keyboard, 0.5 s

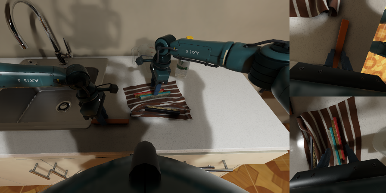R 44 442 448, -14 99 -2, -20 -1 98, 46. L -161 465 297, 17 98 -7, 0 -7 -100, 22. Base. Head 0 48. Camera 1402, 0 74 67, 100 0 0

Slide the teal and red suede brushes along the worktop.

R> a3 f16 s2 L> r9 z8
